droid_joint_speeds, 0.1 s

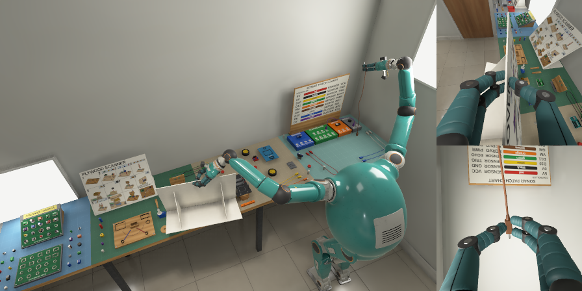R joints 141 78 -37 71 75 -98 -75, 547 -352 1461, 90 15 -42, -16 99 1, 5, tips 0 -12 144, 12 10 146, -12 10 146. L joints 81 134 -54 72 -103 73 -40, 288 850 1216, 16 77 -62, 98 -19 2, 0, tips 0 6 144, 12 -10 145, -12 -5 146. Torso joints 398. Base. Camera -693 980 2305, 73 -20 -66, -33 -94 -8

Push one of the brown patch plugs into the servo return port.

[0.00, 0.00, 0.00, -0.01, 0.00, 0.01, -0.01, 1.00, 0.000, 0.000, 0.000, 0.000, 0.000, 0.000, 0.000, 0.000, 0.000, 0.00, 0.00, 0.00, 0.00, 0.00, 0.00, 0.00, 1.00, 0.000, 0.000, 0.000, 0.000, 0.000, 0.000, 0.000, 0.000, 0.000, 0.000, 0.000, 0.000, 0.00]
